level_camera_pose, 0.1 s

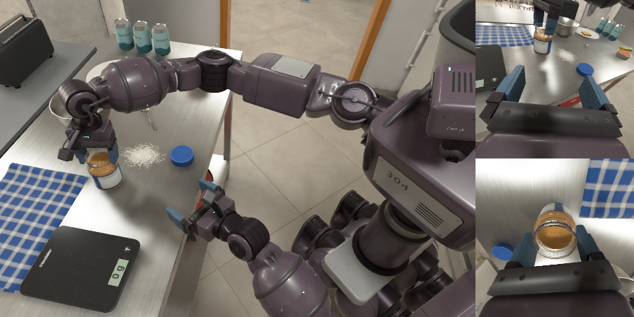R -331 635 543, 1 99 -11, -100 0 -2, 68. L -84 623 408, -78 13 62, 62 0 78, 94. Camera 741, 4 76 65, 100 -5 0
R417659386501599489400500498068 L479656352422513562562500578094

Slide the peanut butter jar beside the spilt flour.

R417659386501599488400501498088
